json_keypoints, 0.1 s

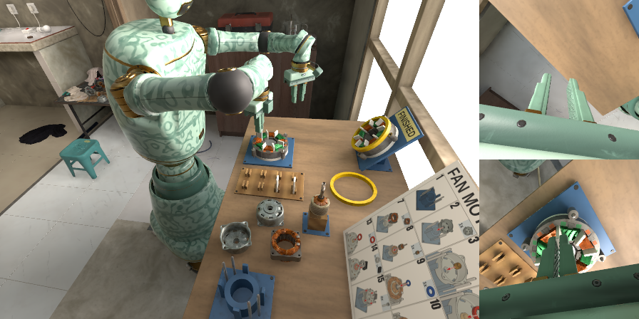R 408 -51 88, 0 0 -100, 37 93 0, 4. L 532 161 100, 0 0 -100, -82 -57 0, 24. Base. Camera 534 -807 593, -20 74 -64, 98 21 -7
{"right": {"points": [408.2, -51.0, 208.3, 403.3, -62.0, 88.4, 412.2, -39.9, 88.3]}, "left": {"points": [531.6, 161.1, 220.2, 513.9, 148.6, 100.1, 550.3, 173.8, 100.3]}, "base": [0.0, 0.0, 0.000]}

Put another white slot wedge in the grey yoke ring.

{"right": {"points": [408.3, -51.0, 201.8, 404.1, -60.2, 81.8, 411.6, -41.6, 81.8]}, "left": {"points": [531.6, 161.0, 220.2, 513.8, 148.5, 100.2, 550.2, 173.7, 100.3]}, "base": [0.1, -0.1, 0.000]}
